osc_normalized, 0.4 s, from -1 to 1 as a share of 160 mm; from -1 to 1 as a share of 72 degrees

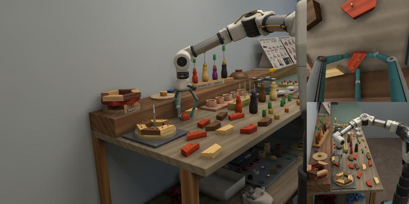R 652 -302 20, 10 -12 -99, 75 67 0, 59, tips 0 -36 200, 31 18 199, -31 18 200. Base. Camera -87 832 403, 62 -75 -22, -78 -62 -7

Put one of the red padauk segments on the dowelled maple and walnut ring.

[0.000, 0.000, 0.000, 0.000, 0.000, 0.000, 0.40, 0.000, 0.033, 0.000, -0.025, -0.008, 0.002, 0.026, -0.020, 0.000, 0.000, 0.000, 0.000]
